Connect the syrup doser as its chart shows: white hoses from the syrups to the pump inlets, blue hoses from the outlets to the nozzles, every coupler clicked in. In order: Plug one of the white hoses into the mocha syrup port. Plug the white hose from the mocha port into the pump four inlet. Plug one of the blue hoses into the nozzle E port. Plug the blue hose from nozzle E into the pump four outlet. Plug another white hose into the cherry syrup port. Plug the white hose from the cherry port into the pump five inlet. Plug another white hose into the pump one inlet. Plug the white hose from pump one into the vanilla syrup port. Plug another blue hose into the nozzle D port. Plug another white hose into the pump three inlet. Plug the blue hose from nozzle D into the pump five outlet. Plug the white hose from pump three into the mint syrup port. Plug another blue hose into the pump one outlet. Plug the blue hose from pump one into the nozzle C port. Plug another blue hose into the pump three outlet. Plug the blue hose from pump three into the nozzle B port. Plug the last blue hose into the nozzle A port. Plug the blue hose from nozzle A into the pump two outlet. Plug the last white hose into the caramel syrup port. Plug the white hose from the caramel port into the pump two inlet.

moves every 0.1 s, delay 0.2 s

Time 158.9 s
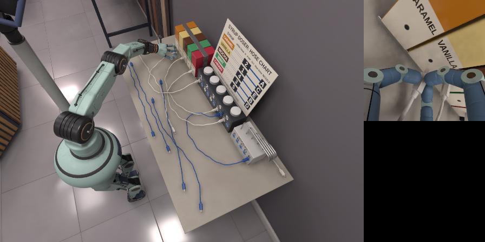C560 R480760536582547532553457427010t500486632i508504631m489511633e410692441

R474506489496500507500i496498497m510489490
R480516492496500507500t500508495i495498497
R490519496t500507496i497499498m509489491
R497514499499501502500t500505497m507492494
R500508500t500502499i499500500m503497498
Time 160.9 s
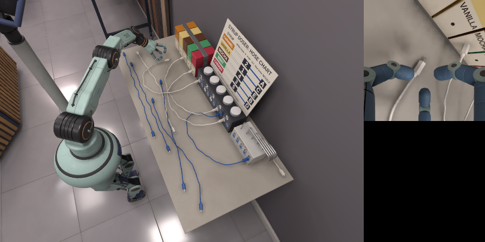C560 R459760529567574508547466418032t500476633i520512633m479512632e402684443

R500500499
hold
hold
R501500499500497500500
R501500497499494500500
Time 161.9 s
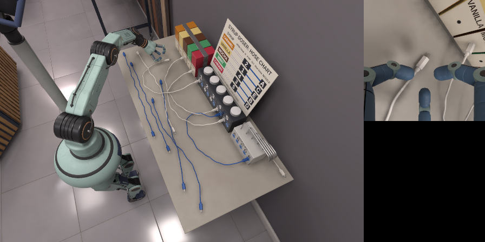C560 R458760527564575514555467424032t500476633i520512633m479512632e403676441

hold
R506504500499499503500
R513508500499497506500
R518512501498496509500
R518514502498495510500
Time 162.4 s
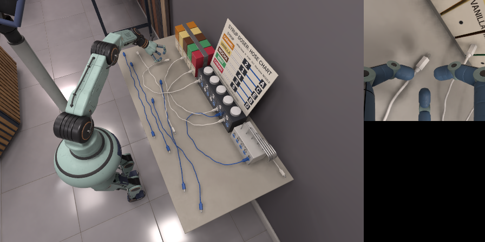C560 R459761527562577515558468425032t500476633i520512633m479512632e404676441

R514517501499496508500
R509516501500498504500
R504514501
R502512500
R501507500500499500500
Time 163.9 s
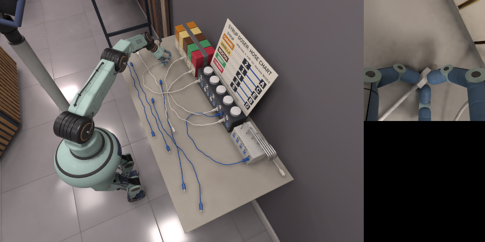C560 R466772528550585516566474430014t500484632i511506630m487508632e412687440

R500488500m503497498
R500482500t500501499m501498499
R500479500
R500479500
R500481500
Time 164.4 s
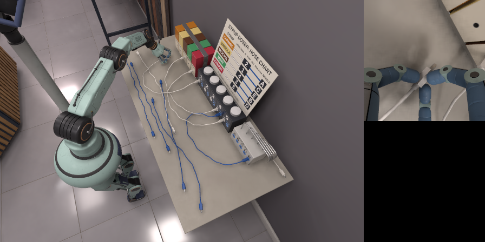C560 R466766528550585516566474430013t500484632i511506631m487509632e412683440

R500488500
hold
R500500500
hold
R502500501
R510497505501498496500i500499499m502498498
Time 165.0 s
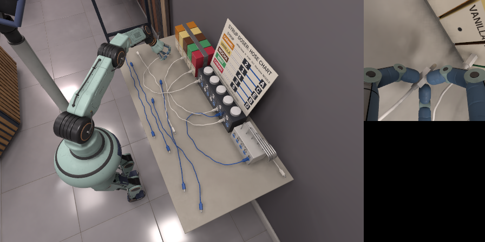C560 R466760528550585516566474430014t500484632i511506631m487508632e412678439

R519496510502497491500t500503499i498499499m503497498
R526499514504495487500
R528505514506494486500
R523510511505496490500t500504498i498499499m504496497
R516513508m505495496
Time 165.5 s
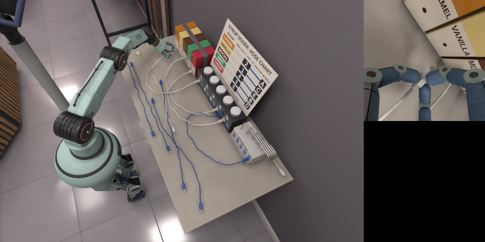C560 R475759533560577523566468432012t500484632i509506630m487509632e413683440

R509509504t500505497i498498499m506495496
R503503501500499499500t500504497i499499500
Rm505495496
hold
hold
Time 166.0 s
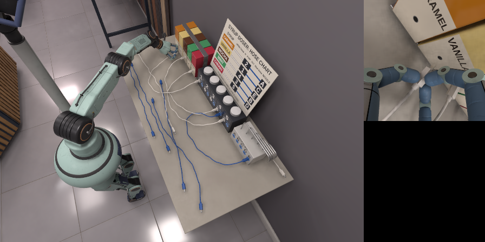C560 R481763536564572527566466433011t500484632i508505629m487509632e414693440

R503499506501503498500t500505497m505494496
R504498507502505497500i499500500m506493495
Re495537501
R500499501501501499500
hold
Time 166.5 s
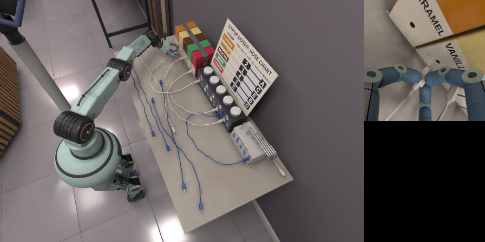C560 R482762538567570525562466430011t500484632i508505630m487509632e413703440

hold
hold
R501500500500500498500e500485500
R501500499501498497500e502470502
R502501499
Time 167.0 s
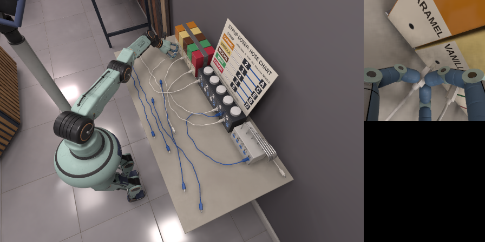C560 R482762538568569525562466429011t500484632i508505630m487509632e413706440

R502504498
R504501500
R505502500500500499500t500506496i500501501m506492494
R504501501501500496500
R501497501503500492500
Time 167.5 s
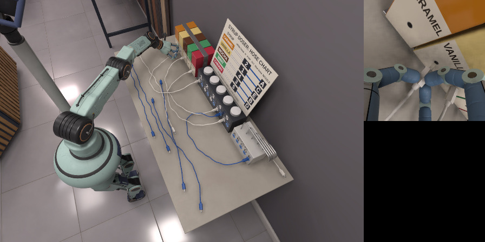C560 R483763537569567527562465430011t500484632i508505630m487509632e413701440

R500496501504500490500i499500501m507492494
R501496501504500490500t500507495i498499499m508491493
R502498501504500491500t500505497i500500499m505493496
R502497501504500492500i498498498m506494495
R504497502503500494500t500506496i498498498m507493494
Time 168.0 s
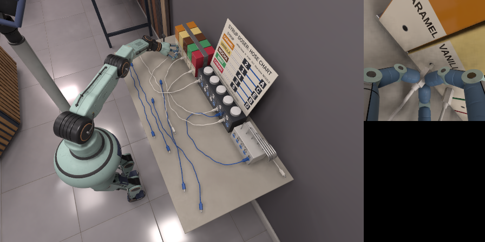C560 R484762538578555531557460428011t500484632i507505630m487508632e412697441

R505499502502500496500t500508495i497498498m509493493
Ri497498497m510492492
Ri498499498
hold
Ri500500501
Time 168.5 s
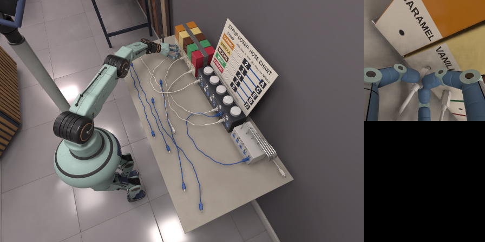C560 R485761539582547533554459426008t500484632i504503627m486508632e411698441

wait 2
R503499500
R504498500
hold
R505497499
Ri499499498
hold
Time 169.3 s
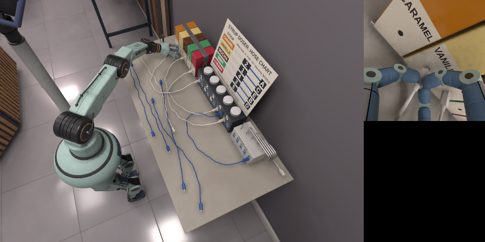C560 R486761539582547533554459426009t500484632i505503628m486508632e412698441

hold
R500499499t500510494i497498498m512491491
R497499498i495497497
Rt500503498i498499499m504497497
R498500499t500499500i501501500m499500500
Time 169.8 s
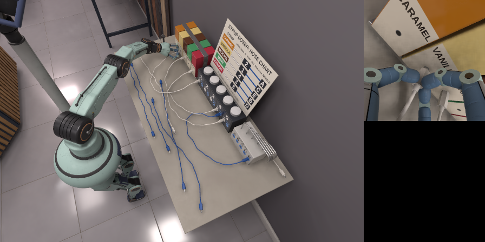C560 R486760538582547533554459426008t500484632i504502626m487508632e412697441

Rt500497499i503502500m497501499
hold
hold
Rt500501500i504502501m500499500
Ri506503504
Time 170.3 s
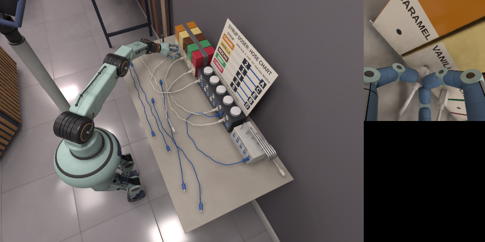C560 R485760538582547533554459426012t500482632i506503626m485509632e412696441

R499500499500500499500i507504505
R497502499499498497500
R494504498499495496500
R492504498499494496500
R494502498499495497500t500505500i497498501m504498500
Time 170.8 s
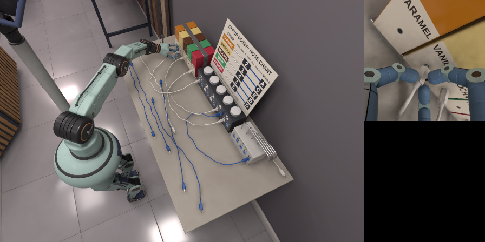C560 R485761538582546534554458427017t500482632i513507631m485508632e411695441

R497502499
R500501500t500505501
R501500500t500501500i498499499m502499499
R502499500t500506496i492495494m508495494
R504498501t500510493i486492489m514492489
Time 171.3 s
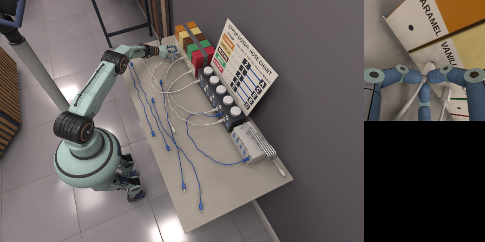C560 R482762537582542539557454431010t500487632i511506632m488507632e411690441

R505498502t500506496i491495494m509495494
R508498502i492496495
R511499502t500507496i494497497m510495494
R513499503i494497497m511494494
R514498504m511494493
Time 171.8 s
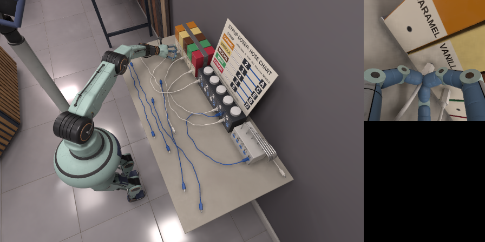C560 R483761538581543539557454432004t500488631i505503628m490505631e412691441

R513498504
R512498503500500499500
R512500503t500508496
R512502503
R511503502t500510495i493496496m514493492
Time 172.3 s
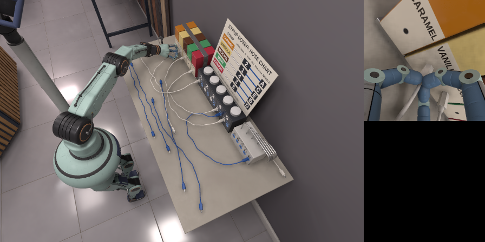C560 R485761538581543539557454432004t500488631i505502627m489505631e412694440

R510503502m514493491
R505502500t500510494i492495495
R500501498
R497501497t500510494
R495501497i493496495m513493491
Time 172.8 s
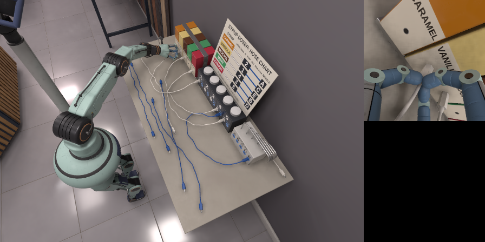C560 R485761538582542539557454432004t500488631i505503628m489505631e412693441

R495500498t500509495i494497497m512494492
Rt500507496i495498498m510494493
Rt500506497i497498499m507495495
Rt500504498i498499500m506495496
Ri499499500m505496496
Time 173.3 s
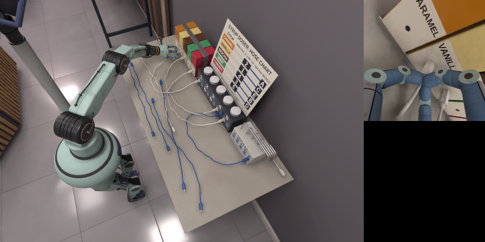C560 R483761537582542539556454432002t500489632i505503629m491507633e412691441

Rt500500498i503502501m501498497
R499498500t500492500i510506502m493502498
R497493498t500487500i515509502m489505499
R494486494t500487501i513507502m488506501
R494483483t500493500m492504501
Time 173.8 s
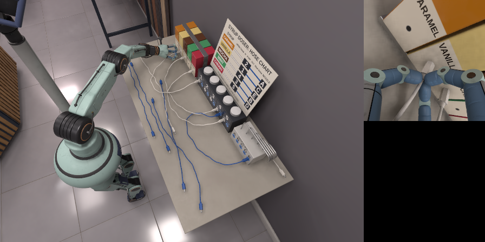C560 R483761537582542539556454432010t500486632i510506631m489507631e411691441

R495484470i504502501
R498488458500502501500m499501500
R500493451499504501500
R501495447499506502500
R501497447499509502500
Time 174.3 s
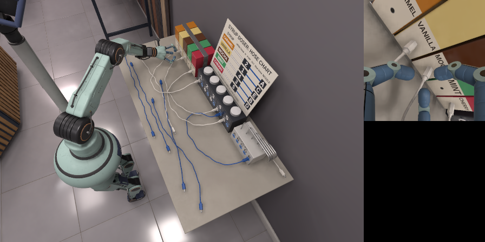C560 R481753522582542538556454431032t500476633i521512633m479512632e412671437

R502497445499512503500
R501498446499514503500
R501498447499516503500
R500499447498518504500
R499500447499518505500
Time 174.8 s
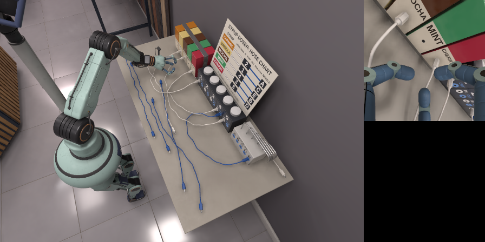C560 R482751493586546523545456422032t500476633i521512633m479512632e414654429

R499501446499519504500
R499500446499519504500
R499501447500519504500
R499501446500519504500
R499501447500518505500
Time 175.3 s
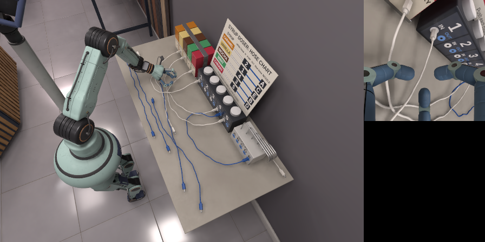C560 R482751464585553495521457412032t500476633i521512633m479512632e414646423

R499500446501518505500
R499500447501518504500
R499501447501519504500
R499501447501519504500
R499500447501518503500
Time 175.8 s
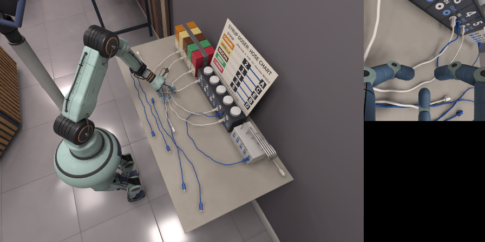C560 R481752435575559470495460409032t500476633i521512633m479512632e418639415

R499501446502518503500
R499501446502518503500
R499501446502518504500
R499500447503518503500
R500500446503518503500
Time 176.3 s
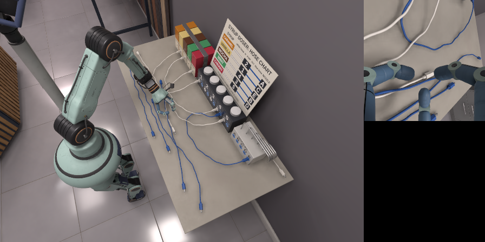C560 R481752405558565451468462413032t500476633i521512633m479512632e424633406

R500500446503518503500
R499500447503518502500
R499500447503517502500
R500501447503517502500
R502502446503516501500
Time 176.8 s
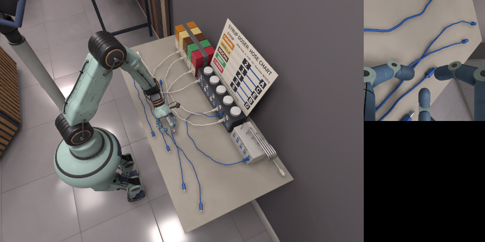C560 R480752376536571439443465426032t500476633i521512633m479512632e432628392

R505503447502514501500
R510504448502512501500
R514506448502510501500
R517508450501507500500
R519509452500505500500
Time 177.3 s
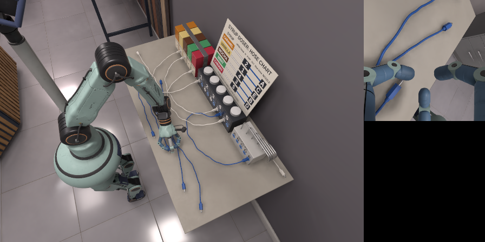C560 R483754347517575436426467442032t500476633i521512633m479512632e440627376

R519509455
R516508461
R513506469500500499500
R510504480
R505502490
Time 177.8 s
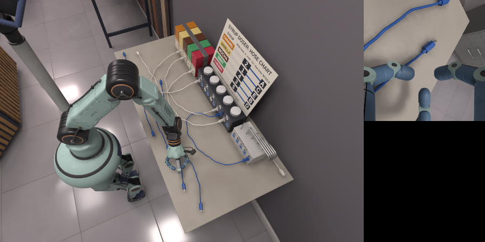C560 R493759323512576436422467446032t500476633i521512633m479512632e449632362

R502501497
hold
hold
R502503493
R504507485499499500500
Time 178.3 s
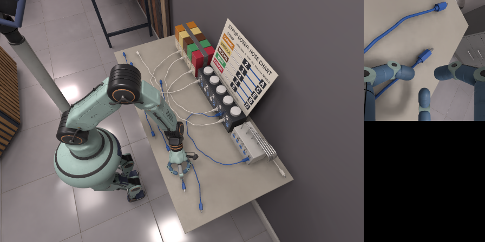C560 R495760319513576436422468446032t500476633i521512633m479512632e451633358

R505510479
R505512477
R504516481
R503517487
R502516493
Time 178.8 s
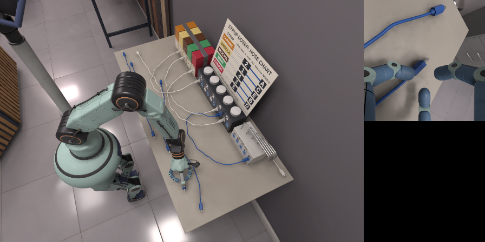C560 R497765310513575435422467446032t500476633i521512633m479512632e454637354

R501513497
R500508500
Rt500506500i495497500m505497500
R499504500t500512501i489494500m509494501
Rm509493501
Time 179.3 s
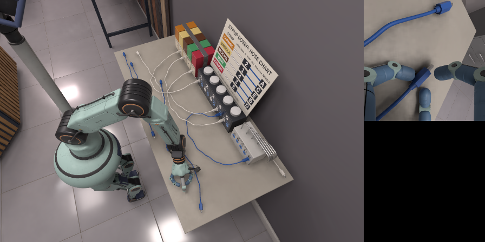C560 R498771307513575435422468446031t500477632i521512633m480513632e459642351

R500504499t500500499i498499498m501498499
Rt500499498i498499497m502497497
Rt500500497i498499496m503496495
Rt500501499i497498498m502496497
Rt500502499i497498499m503495498
